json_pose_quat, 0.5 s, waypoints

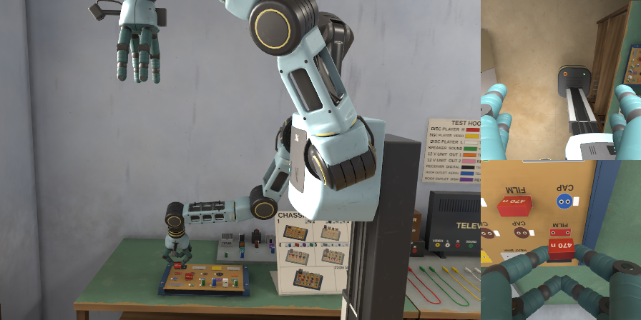R 459 -447 82, 0 -41 -91, 100 -2 1, 19, tips 18 -17 129, 19 19 131, -19 5 126, -19 -5 126. L 461 181 730, 0 0 -100, 0 -100 0, 112, tips 19 66 131, 19 -66 131, -19 -66 131, -19 66 131. Base. Camera 297 959 702, -4 -99 -17, -100 3 3
{"right": {"position": [0.459, -0.447, 0.082], "rotation": [0.148, 0.699, 0.684, -0.148], "gripper": 0.019, "thumb": [0.018, -0.017, 0.129], "index": [0.019, 0.019, 0.131], "middle": [-0.019, 0.005, 0.126], "ring": [-0.019, -0.005, 0.126]}, "left": {"position": [0.461, 0.181, 0.730], "rotation": [0.000, -1.000, -0.001, 0.001], "gripper": 0.112, "thumb": [0.019, 0.066, 0.131], "index": [0.019, -0.066, 0.131], "middle": [-0.019, -0.066, 0.131], "ring": [-0.019, 0.066, 0.131]}, "base": [0.000, 0.000, 0.000]}

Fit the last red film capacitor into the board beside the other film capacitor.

{"right": {"position": [0.459, -0.454, 0.063], "rotation": [0.153, 0.697, 0.686, -0.144], "gripper": 0.005, "thumb": [0.018, 0.017, 0.108], "index": [0.019, -0.031, 0.088], "middle": [-0.019, -0.028, 0.096], "ring": [-0.019, 0.028, 0.096]}, "left": {"position": [0.461, 0.181, 0.729], "rotation": [0.000, -1.000, 0.000, 0.000]}, "base": [0.000, 0.000, 0.001]}
